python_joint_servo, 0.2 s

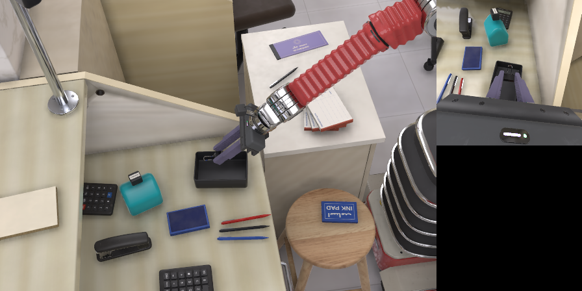R joints -6 44 85 -39 13 47, 841 45 854, 66 -7 -74, -10 -99 0, 31. Camera 842 953 2122, 0 -59 -80, -99 11 -8
arm.servo_j([-0.101, 0.765, 1.482, -0.675, 0.221, 0.815])
arm.gripper.move(0.031)

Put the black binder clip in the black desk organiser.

arm.servo_j([-0.108, 0.805, 1.485, -0.828, 0.194, 0.975])
arm.gripper.move(0.000)
